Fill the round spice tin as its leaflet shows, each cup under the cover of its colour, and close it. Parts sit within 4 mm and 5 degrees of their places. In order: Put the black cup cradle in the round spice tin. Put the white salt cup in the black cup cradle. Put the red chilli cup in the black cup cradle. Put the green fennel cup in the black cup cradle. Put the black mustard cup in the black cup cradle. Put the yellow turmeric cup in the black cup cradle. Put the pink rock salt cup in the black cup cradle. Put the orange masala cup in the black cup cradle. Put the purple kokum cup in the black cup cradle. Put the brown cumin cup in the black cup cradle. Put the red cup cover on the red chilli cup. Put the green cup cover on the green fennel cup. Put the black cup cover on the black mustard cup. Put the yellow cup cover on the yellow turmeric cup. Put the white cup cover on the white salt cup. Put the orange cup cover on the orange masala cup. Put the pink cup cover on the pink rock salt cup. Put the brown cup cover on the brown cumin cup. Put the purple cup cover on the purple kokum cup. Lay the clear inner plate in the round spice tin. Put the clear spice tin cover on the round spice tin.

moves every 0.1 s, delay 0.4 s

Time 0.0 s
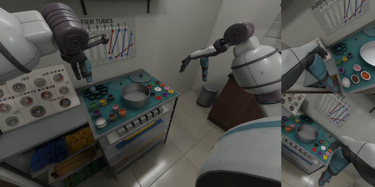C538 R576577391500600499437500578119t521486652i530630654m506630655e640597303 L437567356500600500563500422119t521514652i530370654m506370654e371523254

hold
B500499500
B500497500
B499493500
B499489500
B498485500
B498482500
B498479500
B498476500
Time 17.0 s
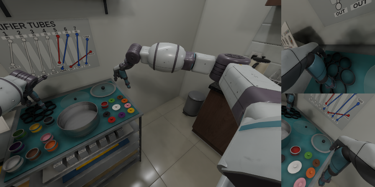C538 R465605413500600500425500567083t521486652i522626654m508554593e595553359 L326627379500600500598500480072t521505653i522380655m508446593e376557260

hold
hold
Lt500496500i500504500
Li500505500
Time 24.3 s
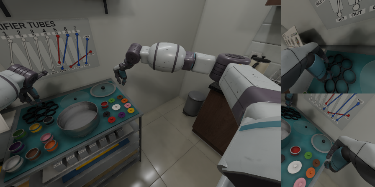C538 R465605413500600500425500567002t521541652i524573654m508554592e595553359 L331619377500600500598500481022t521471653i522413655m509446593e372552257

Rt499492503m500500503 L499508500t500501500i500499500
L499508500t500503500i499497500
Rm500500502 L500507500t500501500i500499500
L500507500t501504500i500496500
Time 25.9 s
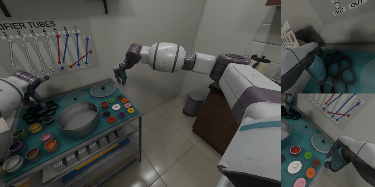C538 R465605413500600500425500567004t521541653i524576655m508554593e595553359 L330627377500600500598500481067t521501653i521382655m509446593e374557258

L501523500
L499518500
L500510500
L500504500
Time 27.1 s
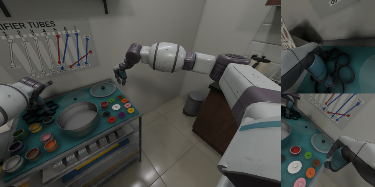C538 R465605413500600500425500567004t521541653i524576655m508554593e595553359 L330636377500600500598500481064t521500655i521384656m509446590e375561259

L513463497m500500496
L525459493t500488500m500500496e487477488
L537463490t500486500i501513500m500500496e487478486
L544470488e489483487
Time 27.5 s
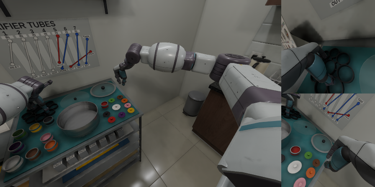C539 R465605413500600500425500567004t521541653i524576655m508554593e595553359 L331634377500600500598500481058t521495655i522389656m509446585e375560258

L549479487t501485500i501514500m500499498e491489489
L551483486e493491491
L553488486e496494494
L553489486e498495497
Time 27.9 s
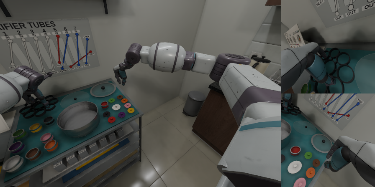C538 R465605413500600500425500567004t521541653i524576655m508554593e595553359 L342619374499600501598501481058t522495654i522389656m509445580e369552254

L553492485e500496501
L554494485e501498502
L554495486499501499500e503499505
L554497486e505500508
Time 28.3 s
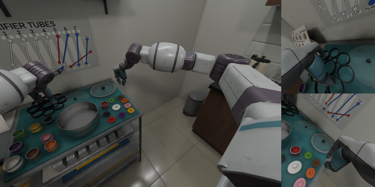C538 R465605413500600500425500567004t521541653i524576655m508554593e595553359 L362612368499600501598501481058t522495654i522389655m509444579e366549249

L555498486e507501510
L554499486e508502512
L548500487e508503511
L539502489e508497512
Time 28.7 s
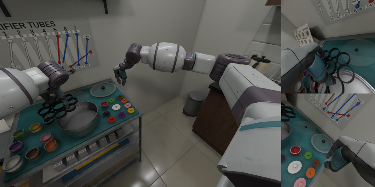C538 R465605413500600500425500567004t521541653i524576655m508554593e595553359 L384609362499600501598501480058t522495654i522389655m509444579e366548249

L524504494e506490509
L511508497e503490505
L503507500e502494503
hold
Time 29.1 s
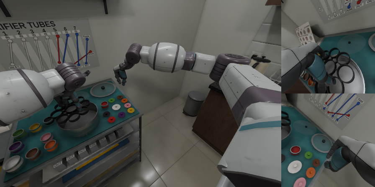C538 R465605413500600500425500567004t521541653i524576655m508554593e595553359 L404609356500600501598501480058t522495654i522389655m509444579e369549253

hold
L500500500
hold
hold
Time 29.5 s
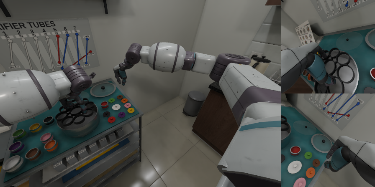C538 R465605413500600500425500567004t521541653i524576655m508554593e595553359 L409611355500600500598500480058t522495654i522389655m509444579e370545255

hold
L501508500499501500500
L501516500
L501520500499500500500
L500518500
L500516499
L500515499
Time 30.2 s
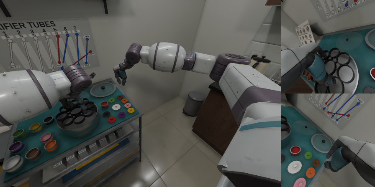C538 R465605413500600500425500567004t521541653i524576655m508554593e595553359 L409612355500600500598500480058t522495654i522389655m509444579e370545255

L500519500e501508500
L500525500e502510501
L500528500e502512501
L500526500
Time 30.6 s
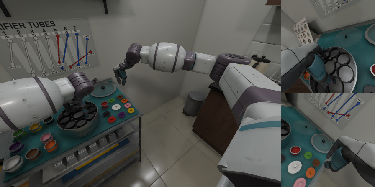C539 R465605413500600500425500567004t521541653i524576655m508554593e595553359 L409620355500600499598500479058t522495654i522389655m509444579e371550256

L500519500
L500513500
hold
L501502500
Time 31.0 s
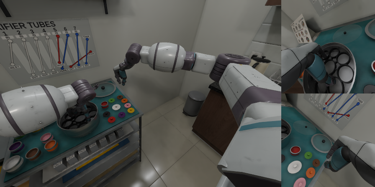C538 R465605413500600500425500567004t521541653i524576655m508554593e595553359 L409628355500600499598500480058t522495654i522389655m509444579e372554256

hold
hold
Lt500488500i500513501
Lt500496500i500504500
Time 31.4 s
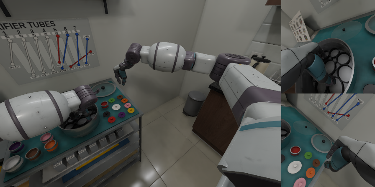C538 R465604413500600500425500567004t521541653i524576655m508554593e595553359 L409635355500600499598500480058t522495654i522389655m509444579e373558256

Lt500501500i500499500
hold
Lt500501500i500499500
Li500499500
Lt500503500i500497500
Li500496500
hold
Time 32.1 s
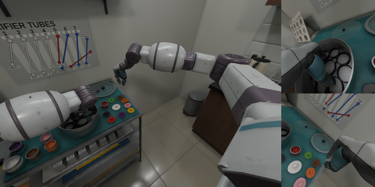C538 R465605413500600500425500567004t521541653i524576655m508554593e595553359 L409635355500600499598500479060t522496654i521387655m509444579e373558256

Li501498500
hold
L500499500
L500496500t500499501i500501501
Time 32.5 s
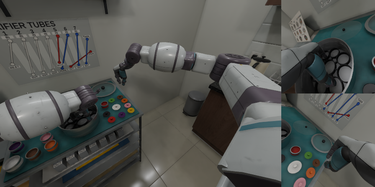C538 R465605413500600500425500567004t521541653i524576655m508554593e595553359 L409635355500600499598500480066t522500654i521383655m509444579e373558256

L499486500t500499500i500501500m500501502
L499476499t500502499i499500499m500501514e497486498
L498470498500500499500t500501499i499501499e495482496
L496471495i500501500m500500509e493483493
L491474491499500499500t500492501i500509501m500499500e490486489
L487475489499500499500t500498500i500503500m500500501e488486485
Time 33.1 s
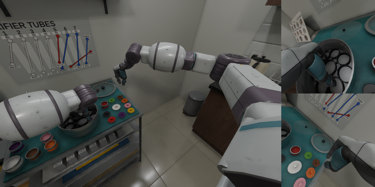C538 R465605413500600500425500567004t521541653i524576655m508554593e595553359 L409633354500600499598500480065t521499654i522383656m509445579e372557256

L485479486t500497500i500502500e487488482
L483481484500500499500t500499499i500501499e486489479
L482485481500500499500t500498500i500503500e485492477
L481488480t500497500i500503500e486493477
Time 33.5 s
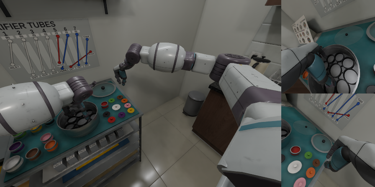C538 R465605413500600500425500567004t521541653i524576655m508554593e595553359 L407621353501600499598499479063t521499654i522386655m509446592e369550253

L480492480499500499500t500496500i500505500e486495475
L479492480t500495500i500504500e486494474
L479494479500500498500i500504500e486496472
L479495479t500495500i500504500e487497472
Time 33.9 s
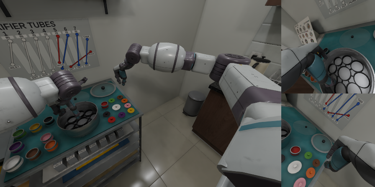C538 R465605413500600500425500567004t521541653i524576655m508554593e595553359 L400613346502600499598498479057t522495653i521390655m509446593e364546245

L478496479i500504500e488497472
L479498478499500499500t500495500i500504500e489498473
L478499478i500504500e490499473
L478499479t500495500i500505500e491499473
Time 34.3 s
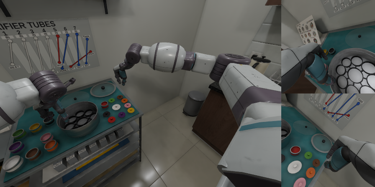C538 R465605413500600500425500567004t521541653i524576655m508554593e595553359 L392610338504600499598496479050t522491654i521395655m509446593e358544235

L479500479500500499500i500505500e492499473
L479501479t500495500i500505500e492500471
L478501478500500499500i500505500e493500471
L478501478500499499500t500495500i501505500e493500470
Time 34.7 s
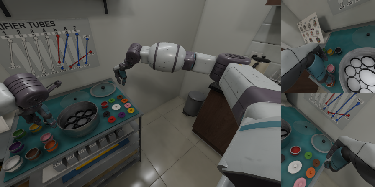C538 R465604413500600500425500567004t521541653i524576655m508554593e595553359 L383609329505600498598495479043t522486654i522400655m509446593e353543223

L478502478i501506500e494500472
L479502479500500499500t500495500i501506500e495500472
L479503479t500496500i500506500e496501472
L479503479500500499500t500495500i500505500e497501473
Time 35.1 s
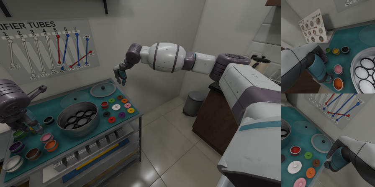C538 R465605413500600500425500567004t521541653i524576655m508554593e595553359 L374609321506600498598494479035t522481654i522406655m509446593e349543211

L479506479t500495500i500505500e497502472
L479507479499500499500t500494500i501505500e498502474
L480510480499500499500t500495500i501505500e498503473
L481513481500500498500t500494500i501505500e500504477
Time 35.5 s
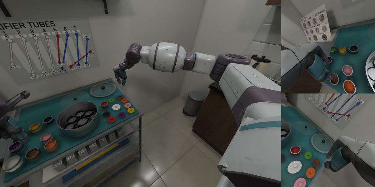C538 R465604413500600500425500567004t521541653i524576655m508554593e595553359 L365610312507600498598492479026t521476654i523413655m509446593e347543199

L485518485t500495500i500504500
L489520490t500495500i500504500
L495521494t500495500
L498514498t500498499
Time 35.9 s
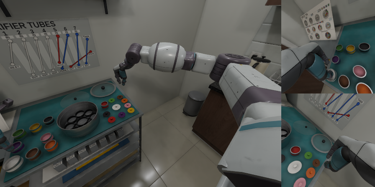C538 R465605413500600500425500567004t521541653i524576655m508554593e595553359 L358612304509600498597491480018t522470654i523418655m509446593e346544189

L500507500t500494498i501506498m500500498
Lt500498500i500500499m499500500
Lt500499500i500501500m499500500
Lt500496499i500503499m500500498
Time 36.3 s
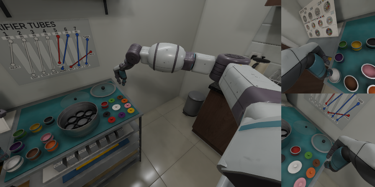C538 R465605413500600500425500567004t521541653i524576655m508554593e595553359 L352621299510599498597489480009t522464654i524424655m509446593e346547183

Lt500491497i501510497m501501496
Lt500491497
Lt500495499i500504499m500500496
Lt500499500m500500496
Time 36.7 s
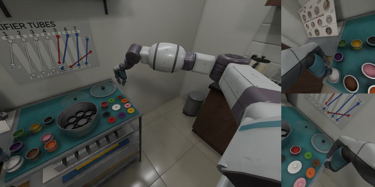C538 R465605413500600500425500567004t521541653i524576655m508554593e595553359 L352623299510599498597490480004t522460653i524426654m508446593e346548183

L500502500t500501501i500499501m500500496
L500510501t499507503i498490503m500498504
L501518501
L501519500e500505503
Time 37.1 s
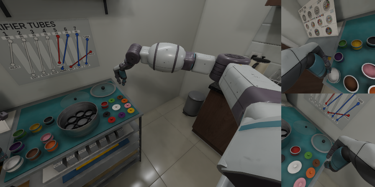C538 R465605413500600500425500567004t521541653i524576655m508554593e595553359 L352623299510599498597490480000t522452650i525434652m509446588e346548183

L501514500m500500502
L501508500m500501502
hold
Lt501500500
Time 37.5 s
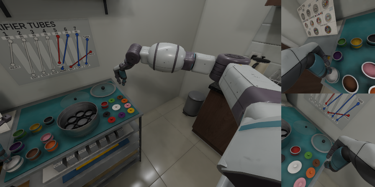C538 R465605413500600500425500567004t521541653i524576655m508554593e595553359 L352627299510599498597489480003t521459653i524425655m509445590e346550183

Lt501497500i500502500m500500501
Lt501494500i501505500
Li501506500
L499501500t501493500i501506500
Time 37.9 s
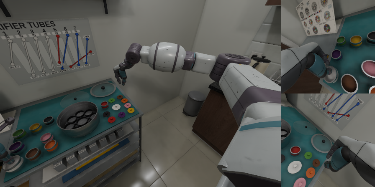C538 R465604413500600500425500567004t521541653i524576655m508554593e595553359 L352630299510599498597490480004t521459654i524424655m509445592e346550184

L499501500t500493499i500506500
Lt500493499i500506500
L500499500t500495498i500504498m500500499
L500488500t501492497i501507497m500500497
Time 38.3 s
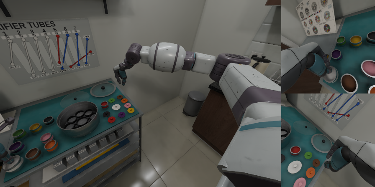C538 R465605413500600500425500567004t521541653i524576655m508554593e595553359 L353630299510599498597489480000t521455654i524429655m509445593e346550184

L501473502t501488496i502511496m500501496
L504457506m500500496e499481503
L510450511m500500496e499478510
L518453521m500500496e500481523
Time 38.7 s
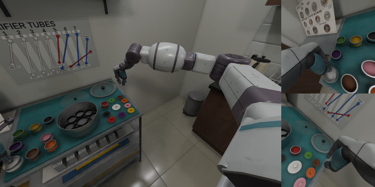C538 R465605413500600500425500567004t521541653i524576655m508554593e595553359 L353629299510599498597489480000t521452654i525432655m509445592e346550184

L526464531m500500496e502487538
L531479539e504491548
L534491543t502490497m500500496e507496554
L536499544e509500554
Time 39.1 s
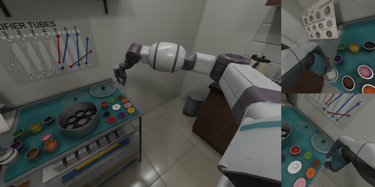C538 R465604413500600500425500567004t521541653i524576655m508554593e595553359 L355612302510599499597490480000t521451653i525433655m509445587e346544185

L537500544m500500496e512501555
L537502544e514502553
L537502544e517502553
L537504544m500499499e519502551
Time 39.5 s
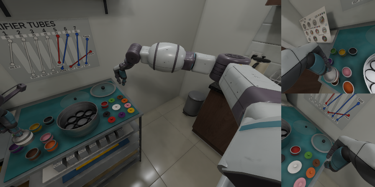C539 R465605413500600500425500567004t521541653i524576655m508554593e595553359 L368604317510599498597490480000t521451653i525433655m509445583e348541202

L537506544e521504550
L536509543e523506548
L534512541e525508546
L528517533e522510537
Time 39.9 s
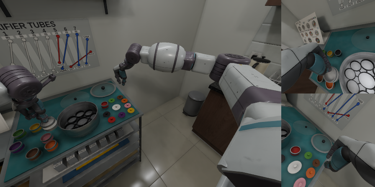C538 R465605413500600500425500567004t521541653i524576655m508554593e595553359 L383605336510599498597489480000t521451653i525433655m509445580e353541225

L520521524e517512526
L510519512
L503513504
L500507499
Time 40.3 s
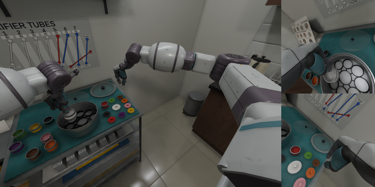C539 R465605413500600500425500567004t521541653i524576655m508554593e595553359 L398609353510599497597489480000t521451653i525433655m509444579e363543245

L499503499
hold
hold
hold
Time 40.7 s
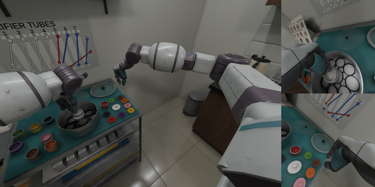C538 R465605413500600500425500567004t521541653i524576655m508554593e595553359 L402616357510599497597490480000t521451653i525433655m509444579e368547252

hold
L501513501498500499500
L502525502496500499500
L502526501e505511506
L500517501e502505502
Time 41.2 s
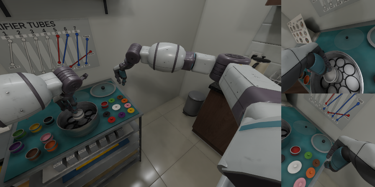C538 R465605413500600500425500567004t521541653i524576655m508554593e595553359 L402617357510599498597490480000t521451653i525433655m509444579e368548252

L499512500
L499511499
L500507500
hold
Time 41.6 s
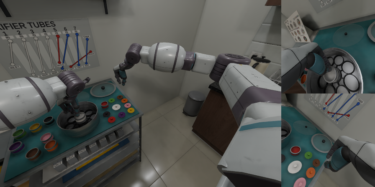C538 R465605413500600500425500567004t521541653i524576655m508554593e595553359 L403623358511599494597488480000t521451653i525433655m509444579e370552254

hold
hold
Lt502492497i501507497
Lt500497499i500503499
